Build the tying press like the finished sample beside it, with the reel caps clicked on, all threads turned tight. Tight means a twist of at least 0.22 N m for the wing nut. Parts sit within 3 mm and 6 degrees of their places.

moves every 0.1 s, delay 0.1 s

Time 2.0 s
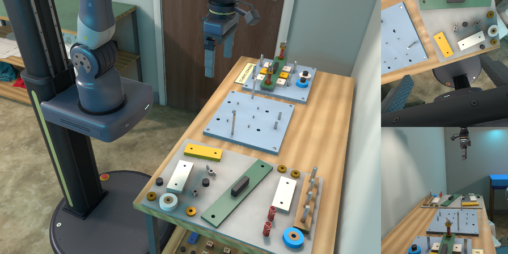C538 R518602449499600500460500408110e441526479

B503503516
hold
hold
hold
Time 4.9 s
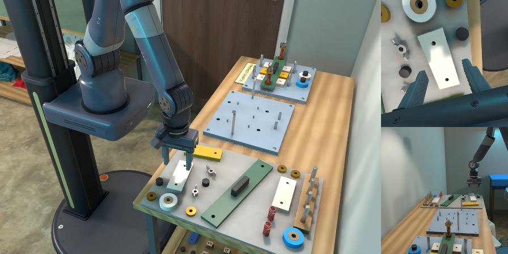C538 R489673426500600500404500529058e461539453

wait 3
R501507500
R503515500500499499500
R505521499
R504523499499499500500
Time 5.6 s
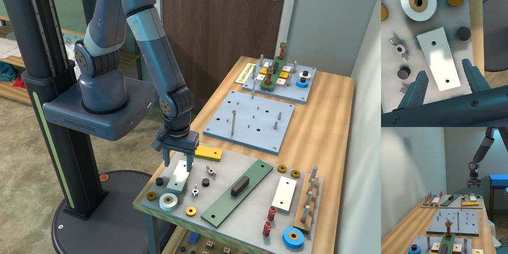C538 R489678426500600500404500528058e465543449

R502520499499499500500
R501515500
R500508500
hold
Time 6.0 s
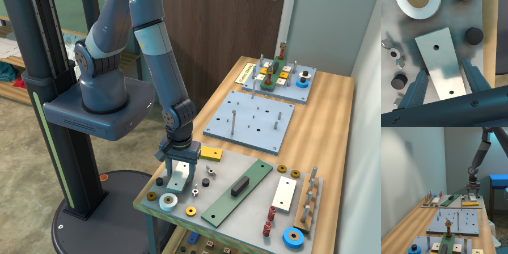C538 R491686426500600500404500527058e469547446

hold
R499499500500500500460
R499499500500500500460
R499499500500500500460
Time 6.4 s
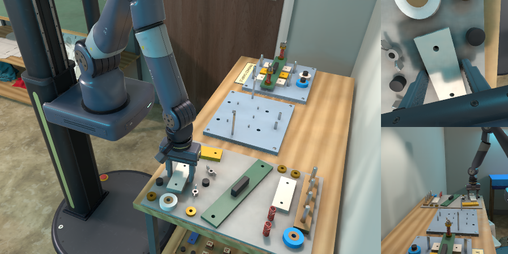C538 R491686426500600500404500527048e469547446

R499499501500500500460
R499500501500500500490
R500500500500500500490
R500499500500500500490
hold
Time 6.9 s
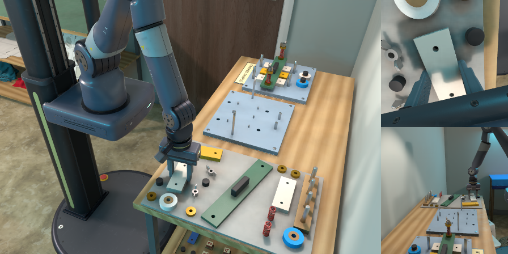C538 R491686426500600500404500527045e469547446

hold
R499500500
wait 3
R500492500
R500482501
R504469508500497500500
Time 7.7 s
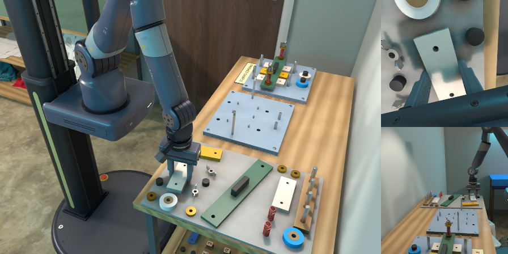C538 R491684426500600500404500527045e467545448

R510460516500493500500
R517460526500488500500
R523467534500485500500
R526475539501483500500
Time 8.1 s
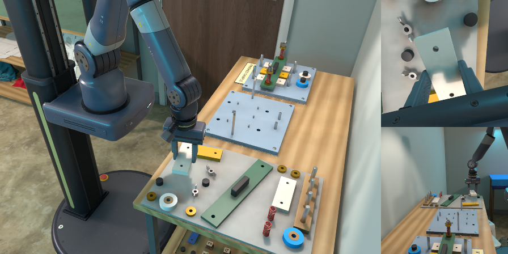C538 R496668435500600499401500514045e461535462

R529478541501481499500
R530482542501480499500
R530486543500480500500
R530488544500481500500
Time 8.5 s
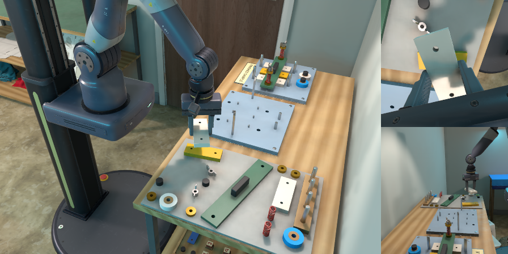C538 R508659453501600499401500486045e461533474

R531488545501480500500
R531489544501479500500
R530490544501480500500
R530489544501480499500
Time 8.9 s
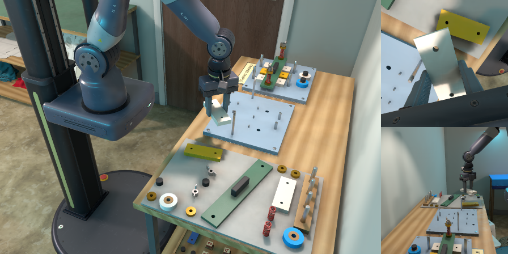C538 R521654472500600499410500457045e464533482

R531489545500480499500
R531491545500480500500
R531494545501479500500
R531499544501479500500
